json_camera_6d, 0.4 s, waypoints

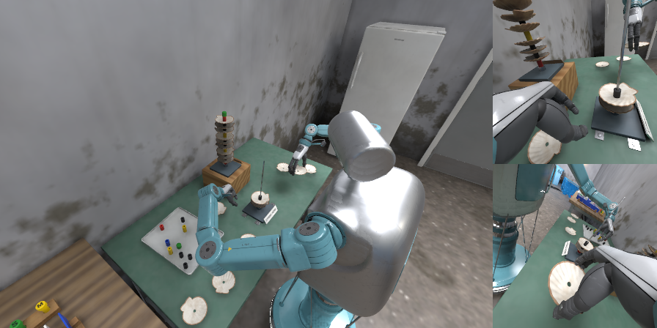R 288 30 1241, 5 87 49, -78 35 -52, 84, tips 15 -2 125, 24 97 125, 6 95 125. L -52 180 1099, 47 67 57, 5 63 -78, 16, tips 15 -26 124, 15 -69 126, 7 -44 74. Base. Camera 930, 4 -79 -61
{"right": {"position": [0.288, 0.030, 1.241], "rotation": [0.625, 0.356, -0.695, -0.779, 0.345, -0.523], "gripper": 0.084, "thumb": [0.015, -0.002, 0.125], "index": [0.024, 0.097, 0.125], "middle": [0.006, 0.095, 0.125]}, "left": {"position": [-0.052, 0.180, 1.099], "rotation": [0.882, -0.391, -0.265, 0.045, 0.628, -0.777], "gripper": 0.016, "thumb": [0.015, -0.026, 0.124], "index": [0.015, -0.069, 0.126], "middle": [0.007, -0.044, 0.074]}, "base": [0.000, 0.000, 0.000]}

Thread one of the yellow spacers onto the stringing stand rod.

{"right": {"position": [0.236, -0.003, 1.163], "rotation": [0.448, 0.378, -0.810, -0.893, 0.229, -0.387], "gripper": 0.069, "thumb": [0.015, 0.009, 0.126], "index": [0.023, 0.090, 0.127], "middle": [0.006, 0.092, 0.125]}, "left": {"position": [-0.125, 0.208, 1.073], "rotation": [0.855, -0.503, -0.124, 0.247, 0.607, -0.755], "gripper": 0.015, "thumb": [0.015, -0.026, 0.124], "index": [0.015, -0.068, 0.126], "middle": [0.006, -0.044, 0.074]}, "base": [0.000, 0.000, 0.000]}
